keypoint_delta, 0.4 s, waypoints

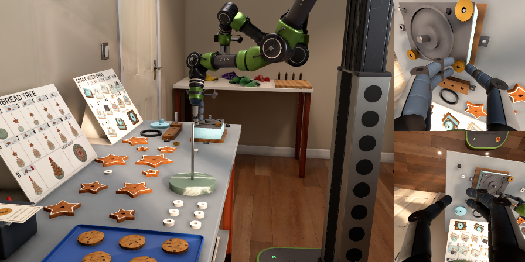R 122 152 1847, -3 100 1, 6 1 -100, 27, tips 0 -23 145, 12 21 146, -12 21 146. L 6 362 1609, 5 95 30, -16 31 -94, 21, tips 0 20 146, 12 -18 147, -12 -18 146. Base. Camera 1302, 0 25 97, 100 -1 0

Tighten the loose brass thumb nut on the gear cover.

R500500500500500505501500496t500500500i500500500m500500500 L541500517465498487395502451i500500500m500499500 B500500500
